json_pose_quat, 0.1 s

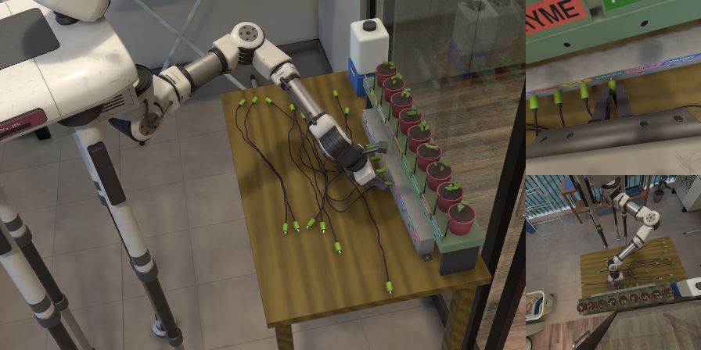R 778 -282 40, 53 -18 -83, -32 -95 0, 12. Base. Camera 37 -1233 1335, 27 64 -72, 88 -47 -10
{"arm": {"position": [0.778, -0.282, 0.040], "rotation": [0.048, 0.943, -0.155, 0.290], "gripper": 0.012}, "base": [0.000, 0.000, 0.000]}

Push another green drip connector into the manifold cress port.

{"arm": {"position": [0.789, -0.284, 0.040], "rotation": [0.053, 0.940, -0.155, 0.299], "gripper": 0.000}}
